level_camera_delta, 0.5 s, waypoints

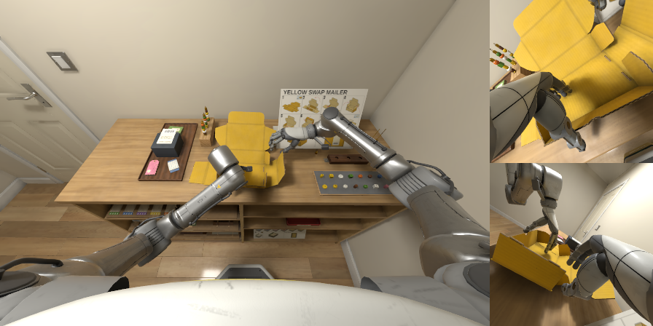R 151 561 515, -47 88 0, -88 -47 8, 41, tips 14 22 134, 25 79 135, 6 79 135, -11 80 131. L -54 625 391, 0 98 -20, -1 -20 -98, 103, tips 9 8 133, 25 -111 135, 7 -111 135, -12 -111 131. Base. Head 0 52. Camera 667, 0 79 61, 100 0 0

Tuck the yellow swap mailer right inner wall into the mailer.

R475497510475489469501t500500500i500500500m500500500r500500500 L502513500487500500501t500500500i500500500m500501501r500500500 B500500500
